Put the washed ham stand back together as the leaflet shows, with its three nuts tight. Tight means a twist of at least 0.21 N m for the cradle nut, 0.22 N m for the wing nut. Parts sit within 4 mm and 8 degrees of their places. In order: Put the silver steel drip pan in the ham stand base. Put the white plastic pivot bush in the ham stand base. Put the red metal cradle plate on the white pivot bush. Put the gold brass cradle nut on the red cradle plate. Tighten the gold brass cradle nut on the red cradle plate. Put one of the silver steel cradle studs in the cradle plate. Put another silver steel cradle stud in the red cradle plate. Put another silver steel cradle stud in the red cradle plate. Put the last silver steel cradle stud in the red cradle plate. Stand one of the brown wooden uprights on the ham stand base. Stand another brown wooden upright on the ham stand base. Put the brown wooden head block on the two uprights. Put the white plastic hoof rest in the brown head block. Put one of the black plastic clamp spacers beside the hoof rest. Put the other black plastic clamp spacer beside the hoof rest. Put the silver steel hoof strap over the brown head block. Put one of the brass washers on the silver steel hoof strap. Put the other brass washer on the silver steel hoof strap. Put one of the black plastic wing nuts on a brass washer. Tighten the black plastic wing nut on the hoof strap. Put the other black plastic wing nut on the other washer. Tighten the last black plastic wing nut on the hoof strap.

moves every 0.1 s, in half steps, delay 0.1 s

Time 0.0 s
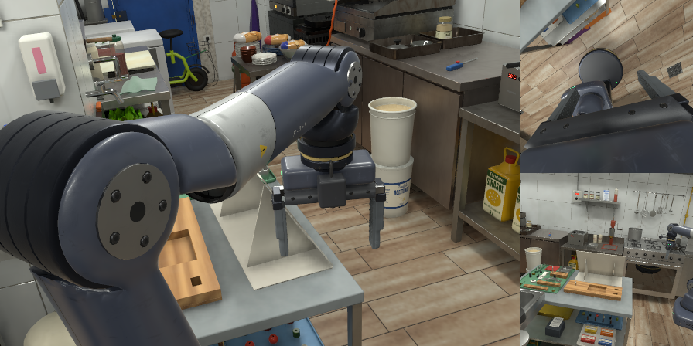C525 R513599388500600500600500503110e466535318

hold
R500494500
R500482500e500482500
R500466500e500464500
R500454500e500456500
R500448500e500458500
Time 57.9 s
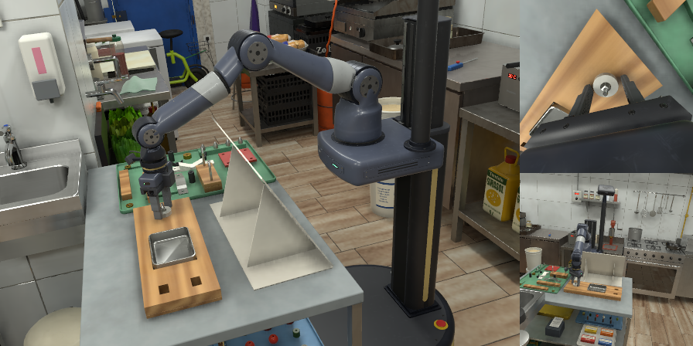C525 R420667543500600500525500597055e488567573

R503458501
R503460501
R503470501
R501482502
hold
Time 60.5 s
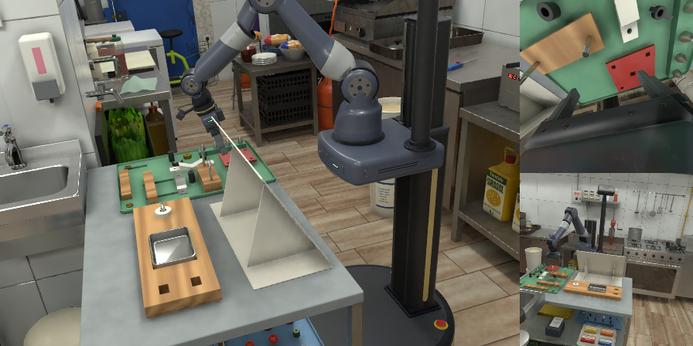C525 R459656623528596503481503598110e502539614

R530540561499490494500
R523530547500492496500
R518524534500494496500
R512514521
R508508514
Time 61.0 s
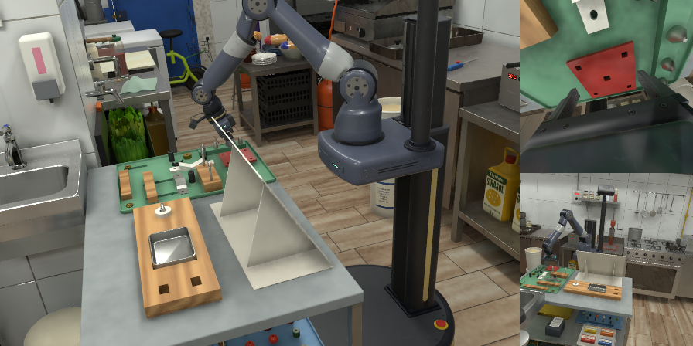C525 R467667638533594504473506596110e498544623

hold
R501500502
hold
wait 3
R502500499
R501500497
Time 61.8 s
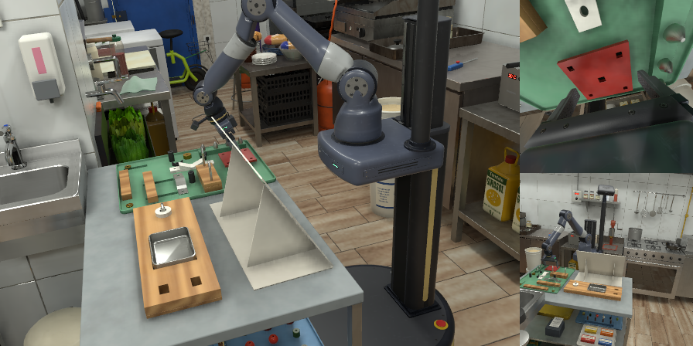C525 R468668640534594505472505596110e498545624

hold
hold
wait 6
R503504497499500498500
R504508494
R502510495
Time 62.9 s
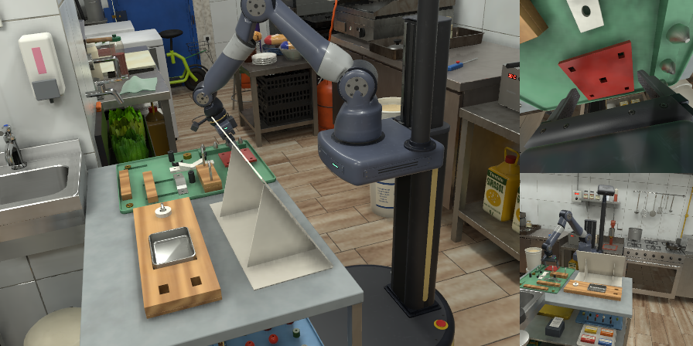C525 R468669639534594504472506596110e497546624

R503510497
R503508497
R504504494503500501500
R504502494
R504502494505500502500
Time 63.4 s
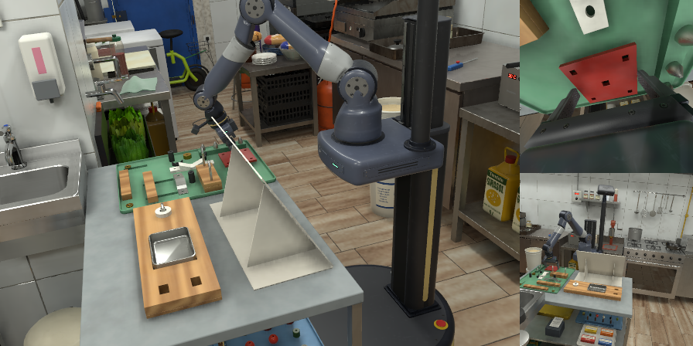C525 R468671638534594505472505596110e496547623

R504504494505500502500
R503508492505500502500
R502512495
R503516497504500500500
R504520498
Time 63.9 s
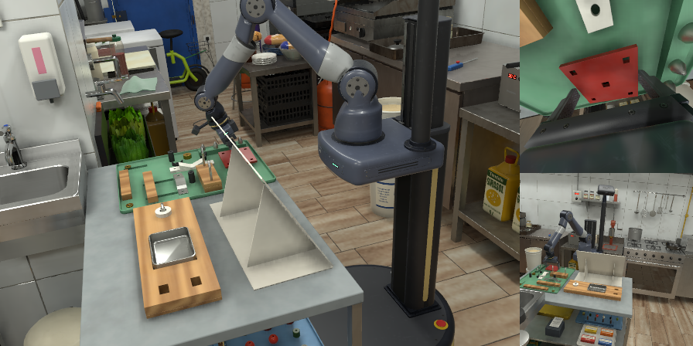C525 R468671637533594508472502596110e496546621

R504514498
hold
hold
R500502500501500502490
R500502500501500502490
R500502500503500501490
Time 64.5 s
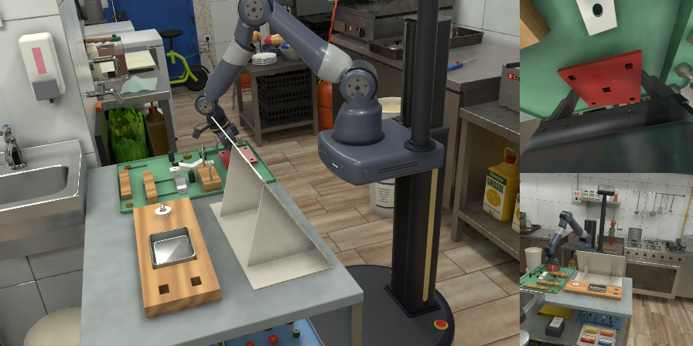C525 R469674636533594508472501596110e495548621

hold
hold
hold
R500496500
R500488500
R501474497500502500500
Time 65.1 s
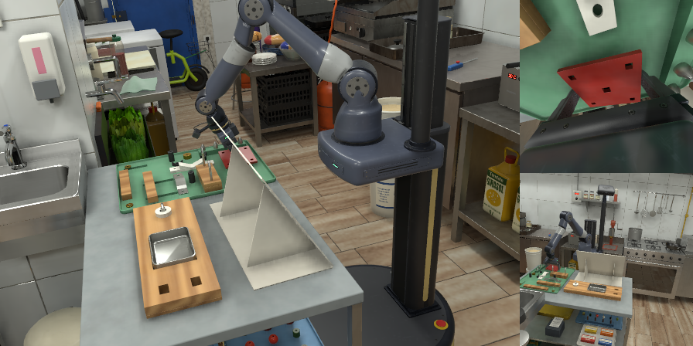C525 R469673636533594509472500596110e495547621

R497460493498504501500
R489440481499510503500
R484426470502518504500
R476416456502526505500
R468410444501532506500
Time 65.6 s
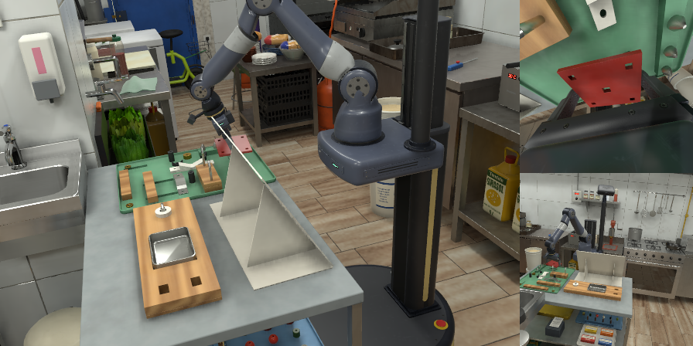C525 R465659631532595506483499598110e501540618

R462410436499536507500
R457412429499540507500
R455418426500542504500
R454420422500544504500
R453422420498544505500
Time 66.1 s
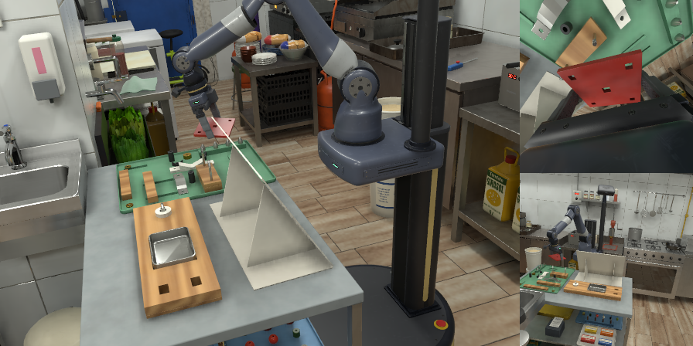C525 R454635612527596496520498598110e509533610

R453420420497546503500
R452420423496546502500
R452422423496546502500
R454428422496544502500
R455438424496544500500
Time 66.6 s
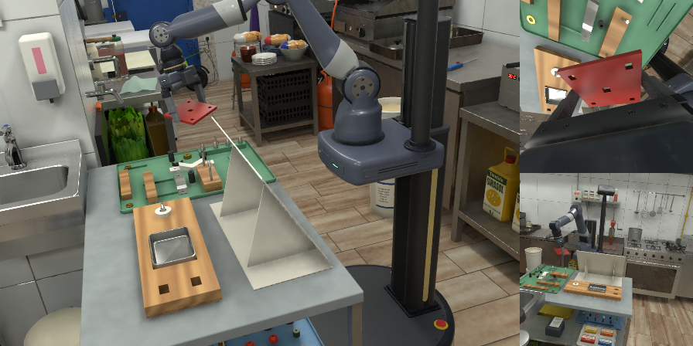C525 R439614590520597484560501580110e510532604

R459468433495540498500
R464502440496536500500
R468544449496530500500
R473574455495526498500
R476594461495524498500
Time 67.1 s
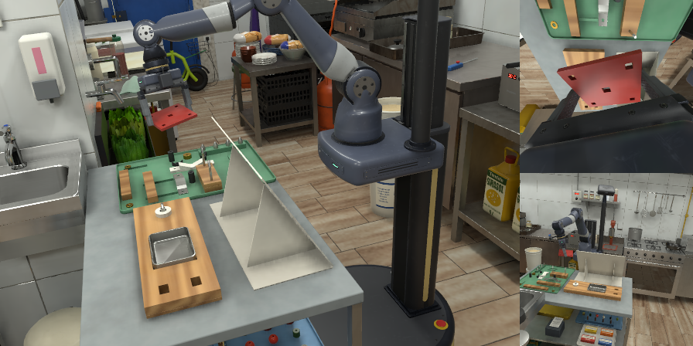C525 R428614572514596475583502555110e503538598

R477600464497522499500
R481596467497520499500
R484584474497516499500
R486572478497514499500
R487560482497512499500
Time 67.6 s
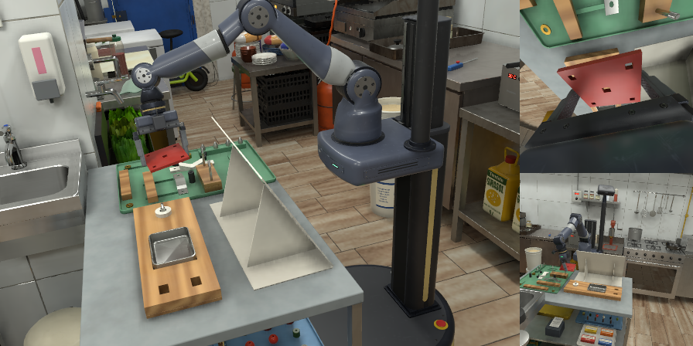C525 R423640563511595470592501538110e494549594

R488548483497510499500
R491544484497510499500
R492540486497508499500
R493534490498506501500
R497522493500506500500
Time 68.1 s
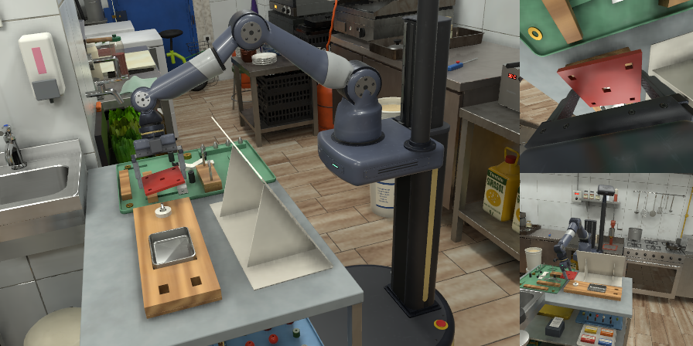C525 R419653558510594467596500529110e488558591

R498512496
R500504500
R503500501498500501500
hold
R501496502
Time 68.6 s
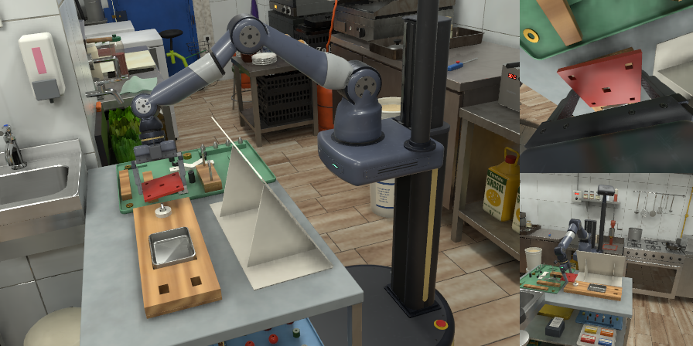C525 R419657557509594467596500527110e487560591

hold
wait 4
R502498495
R503498488499500503500
R504500479498500505500
R504500470499500507500
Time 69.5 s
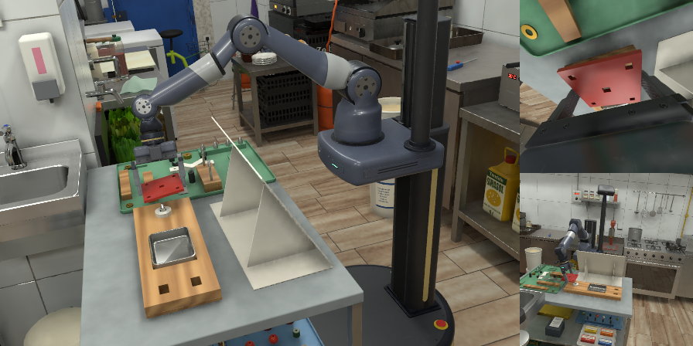C525 R419657556508594466596501527110e487560590

R504502465499500507500
R506502464497500508500
R506500464497500508500
R503500468499500507500
R502500475499500507500
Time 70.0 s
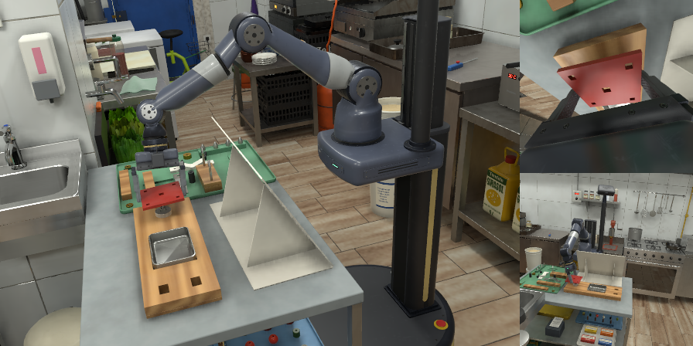C525 R420658545501594465596509527110e489558586

R504500485
R502498495
R502498499
hold
hold
hold
